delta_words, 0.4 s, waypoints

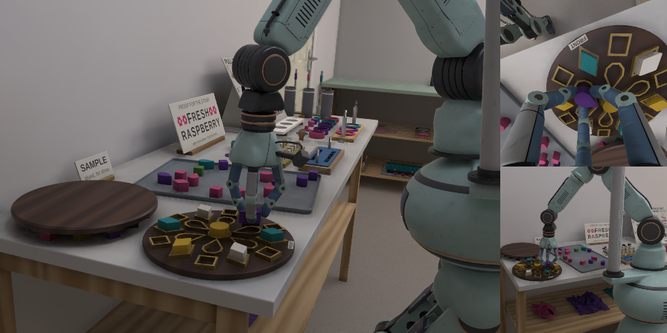R 22 309 801, 0 100 0, -92 1 -38, 23, tips 0 -20 146, 16 9 147, -17 10 146. Base. Camera 365, 1 27 96, 100 -5 0

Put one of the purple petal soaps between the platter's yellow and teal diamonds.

R left 1 down 17 close 15t500505499i493496497m506497498 B500500500
